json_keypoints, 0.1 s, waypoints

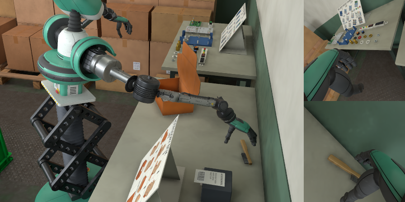R 525 -681 58, 1 -6 -100, 84 -55 4, 96, tips 16 -12 123, 21 106 124, 4 106 126, -12 107 122, -27 103 103. L 480 317 275, 18 0 -98, -98 -3 -18, 47, tips 15 -16 124, 21 -78 125, 4 -78 125, -12 -78 122, -28 -80 109. Base. Camera -510 -1560 993, 47 73 -49, 85 -53 2
{"right": {"points": [524.0, -673.8, 177.7, 476.7, -649.8, 55.5, 573.8, -713.0, 60.5], "thumb": [15.5, -12.1, 123.0], "index": [21.2, 105.8, 124.1], "middle": [4.3, 106.4, 125.6], "ring": [-12.4, 107.1, 121.6], "little": [-27.5, 102.9, 103.0]}, "left": {"points": [458.5, 317.2, 393.4, 447.1, 315.9, 269.3, 512.8, 317.7, 281.3], "thumb": [15.1, -15.8, 124.4], "index": [21.0, -77.6, 125.1], "middle": [4.0, -77.7, 125.1], "ring": [-12.3, -78.3, 121.6], "little": [-27.6, -80.3, 109.2]}, "base": [0.0, 0.0, 0.000]}

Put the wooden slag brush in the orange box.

{"right": {"points": [523.6, -674.0, 146.7, 475.9, -651.2, 24.4, 572.9, -714.5, 29.7], "thumb": [15.5, -12.4, 123.4], "index": [21.1, 106.0, 124.7], "middle": [4.4, 106.5, 125.5], "ring": [-12.3, 106.2, 121.6], "little": [-28.5, 104.9, 101.7]}, "left": {"points": [458.0, 316.6, 393.6, 446.9, 315.1, 269.5, 512.5, 317.0, 281.6], "thumb": [15.1, -15.9, 124.4], "index": [20.9, -77.9, 125.8], "middle": [3.6, -77.5, 125.0], "ring": [-12.1, -77.9, 121.5], "little": [-27.6, -80.6, 109.4]}, "base": [0.1, 0.3, 0.000]}
